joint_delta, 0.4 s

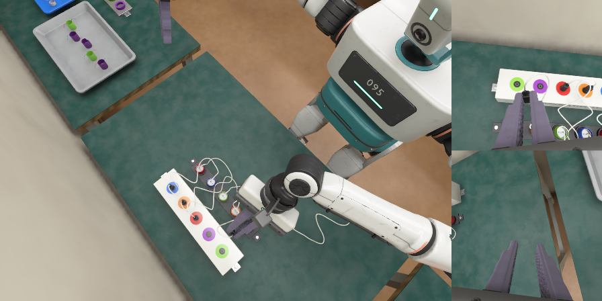R joints 128 78 -106 72 -70 94 -166, 478 -518 971, 33 30 -89, -21 -90 -38, 30. L joints 111 21 -98 86 -103 78 -93, 624 86 940, 56 4 -82, 30 -94 16, 11. Torso joints 216. Base. Camera 639 80 1562, -17 -28 -95, -83 55 -1

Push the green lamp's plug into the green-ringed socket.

L459514432510364412439489 B500500500
